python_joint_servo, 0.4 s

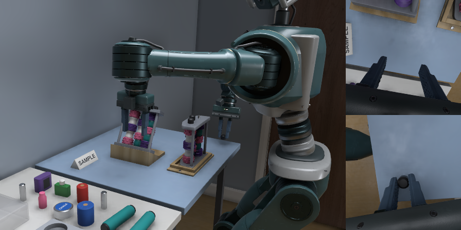R joints 78 87 -119 140 -114 53 -37, 224 -258 42, -1 26 -97, 100 5 0, 19. L joints 94 41 -101 109 -91 81 -27, 427 147 153, 1 0 -100, -100 9 -1, 60. Torso joints 380. Base. Camera -58 1092 510, 34 -90 -28, -93 -36 4
right.servo_j([1.355, 1.516, -2.077, 2.438, -1.996, 0.921, -0.647])
right.gripper.move(0.019)
left.servo_j([1.636, 0.707, -1.762, 1.909, -1.585, 1.412, -0.466])
left.gripper.move(0.060)
torso.move(0.380)
base.move(0.000, 0.000, 0.000)

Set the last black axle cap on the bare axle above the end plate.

right.servo_j([1.561, 1.308, -1.933, 2.473, -1.763, 1.103, -0.413])
right.gripper.move(0.008)
left.servo_j([1.637, 0.708, -1.761, 1.909, -1.583, 1.413, -0.466])
torso.move(0.379)
